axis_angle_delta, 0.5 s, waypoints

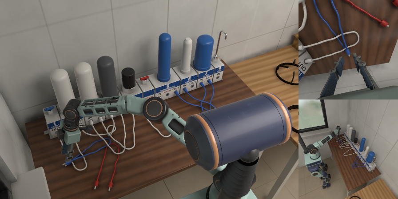R 545 505 89, -3 30 -95, -99 -12 -1, 37. Base. Camera -317 451 1298, 62 -26 -74, -39 -92 -1

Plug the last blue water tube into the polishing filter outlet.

position: -0.1 0.6 -2.5; rotation: 0.17 0.52 -0.83 0.4; gripper: 2.5
base: 0.0 0.0 0.0
